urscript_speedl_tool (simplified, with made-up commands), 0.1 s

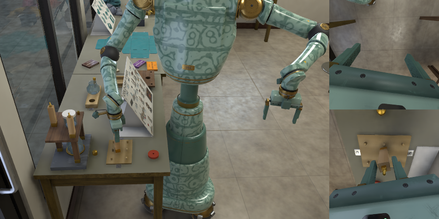R -203 950 1110, 0 100 0, -30 0 95, 37. L 504 760 1027, 0 100 0, 98 0 -20, 110. Base. Camera 1051, 2 58 82, 100 -3 0

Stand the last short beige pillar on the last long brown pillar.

right: speedl(in_tool([0.000, -0.005, 0.006, 0.00, 0.00, 0.00]), a=5)
right: rq_move(255)
left: speedl(in_tool([0.000, 0.000, 0.000, 0.00, 0.00, 0.00]), a=5)
left: rq_move(0)
set_base([0.000, 0.000, 0.00])
